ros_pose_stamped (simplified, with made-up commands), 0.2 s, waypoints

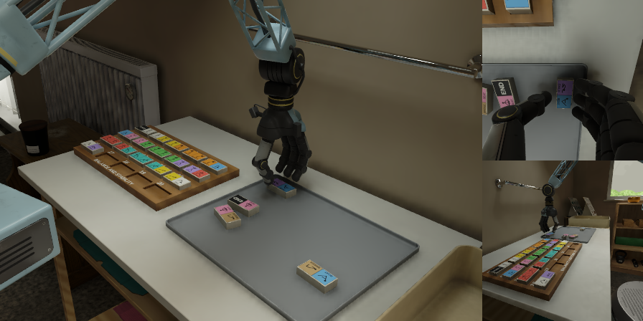R 798 -134 818, 2 -1 -100, 94 -33 3, 40, tips 0 -33 176, 30 31 178, 0 31 178, -30 31 178. Camera -145 -607 1365, 76 47 -44, 53 -85 1
pose: {position: {x: 0.7985, y: -0.1337, z: 0.8180}, orientation: {x: 0.815, y: 0.579, z: 0.007, w: 0.011}}
gripper: {position: 0.0397}
thumb: {thumb_x: 0.0000, thumb_y: -0.0325, thumb_z: 0.1761}
index: {index_x: 0.0303, index_y: 0.0306, index_z: 0.1780}
middle: {middle_x: 0.0000, middle_y: 0.0305, middle_z: 0.1781}
ring: {ring_x: -0.0303, ring_y: 0.0305, ring_z: 0.1778}

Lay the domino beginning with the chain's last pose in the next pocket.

pose: {position: {x: 0.8007, y: -0.1420, z: 0.8138}, orientation: {x: 0.815, y: 0.580, z: 0.007, w: 0.014}}
gripper: {position: 0.0396}
thumb: {thumb_x: 0.0000, thumb_y: -0.0324, thumb_z: 0.1762}
index: {index_x: 0.0303, index_y: 0.0298, index_z: 0.1779}
middle: {middle_x: 0.0000, middle_y: 0.0299, middle_z: 0.1780}
ring: {ring_x: -0.0303, ring_y: 0.0300, ring_z: 0.1776}
